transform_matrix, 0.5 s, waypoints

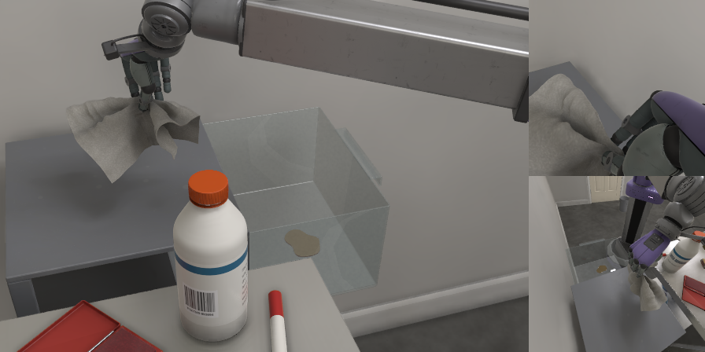R 918 213 398, 0 0 -100, 88 -47 0, 0, tips 18 42 120, 21 57 122, 3 47 122, -12 47 119, -28 49 106. Camera 282 907 942, 41 -69 -60, -85 -52 1
matrix: 0.470 0.883 0.000 0.918 0.883 -0.470 -0.003 0.213 -0.003 0.002 -1.000 0.398; gripper: 0.000; thumb: 0.018 0.042 0.120; index: 0.021 0.057 0.122; middle: 0.003 0.047 0.122; ring: -0.012 0.047 0.119; little: -0.028 0.049 0.106

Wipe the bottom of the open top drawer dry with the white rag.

matrix: 0.470 0.883 0.002 0.918 0.883 -0.470 -0.003 0.213 -0.002 0.003 -1.000 0.401; thumb: 0.022 0.078 0.095; index: 0.019 0.032 0.110; middle: 0.006 0.034 0.115
